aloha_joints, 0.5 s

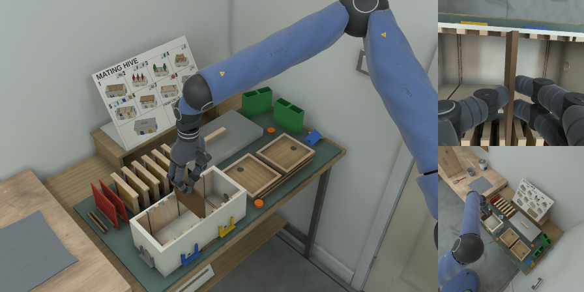R joints 9 127 -35 101 -54 32 85, 468 -852 239, 8 3 -100, 97 24 9, 1, tips 0 -12 176, 15 11 178, -15 11 178. Torso joints 624. Base. Camera 818 -18 1189, -36 -65 -66, -87 49 -1
[0.152, 2.217, -0.604, 1.763, -0.938, 0.563, 1.477, 0.00, 0.000, -0.012, 0.176, 0.015, 0.011, 0.178, -0.015, 0.011, 0.178, 0.624, 0.000, 0.000, 0.000]

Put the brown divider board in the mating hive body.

[0.136, 2.148, -0.642, 1.783, -0.888, 0.473, 1.495, 0.00, 0.000, 0.001, 0.170, 0.015, 0.001, 0.173, -0.015, 0.001, 0.173, 0.624, 0.000, 0.000, 0.000]
